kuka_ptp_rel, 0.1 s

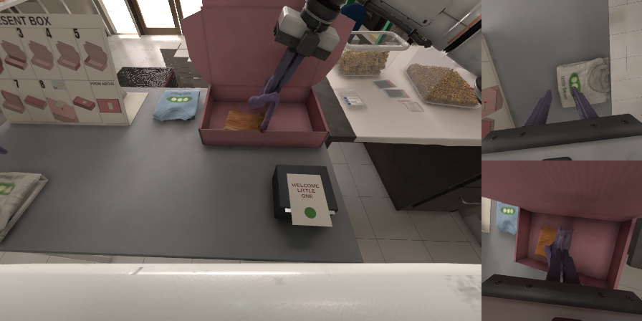R joints 94 26 -78 68 -82 87 -135, 590 -96 936, 10 31 -95, -2 -95 -31, 6. L joints 102 88 -90 84 -90 101 -97, 373 591 892, 0 -1 -100, -100 5 0, 51. Torso joints 262. Base. Head 0 55. Camera 142 0 1220, 57 0 -82, 0 -100 0

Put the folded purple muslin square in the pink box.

R: PTP_REL {A1 -1.23, A2 1.24, A3 0.59, A4 0.22, A5 0.61, A6 -0.87, A7 -1.40}
R: GRIP(4.2)
